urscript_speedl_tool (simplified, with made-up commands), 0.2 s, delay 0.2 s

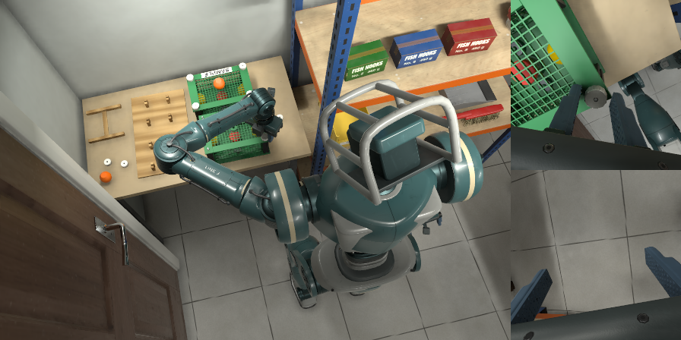R 588 1770 479, 31 92 -23, -93 24 -29, 110. L -38 1287 666, 0 100 0, 86 0 -51, 35. Base. Camera 2205, -5 92 39, 100 5 0

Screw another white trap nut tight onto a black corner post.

right: speedl(in_tool([0.000, 0.000, 0.000, 0.00, 0.00, 0.00]), a=5)
right: rq_move(0)
left: speedl(in_tool([0.071, -0.006, -0.017, 0.00, 0.01, -1.20]), a=5)
left: rq_move(159)
set_base([0.000, 0.000, 0.00])
